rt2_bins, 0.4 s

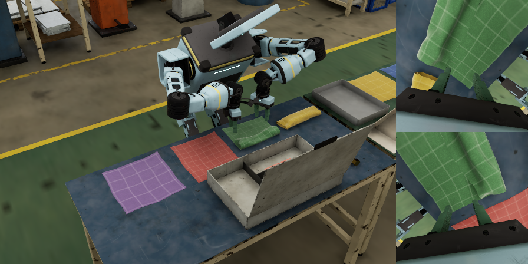R 363 -91 53, 7 0 -100, 95 -32 7, 49. L 362 88 52, 7 1 -100, -95 -31 -7, 52. Base. Camera 1682 -1077 1272, -68 41 -61, 52 86 -1

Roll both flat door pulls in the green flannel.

0 118 128 132 130 136 79 148 120 132 132 126 134 176 144 128 128 128
